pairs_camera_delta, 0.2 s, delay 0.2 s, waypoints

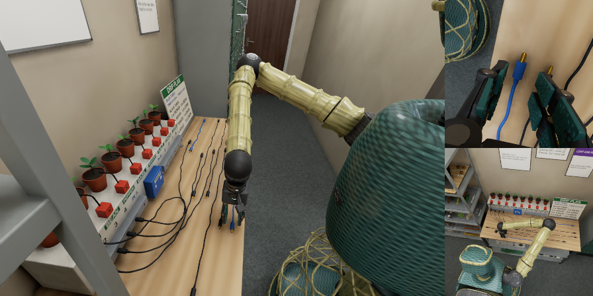R 37 241 722, -4 83 56, -99 -11 9, 39. Base. Camera 652, 3 -83 -55

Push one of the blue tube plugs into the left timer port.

position x=+1 y=+12 z=+14 rotation rx=-0.2 ry=+0.6 rz=+0.4 grip=-14 | base forward=+0 left=+0 turn_left=+0.0
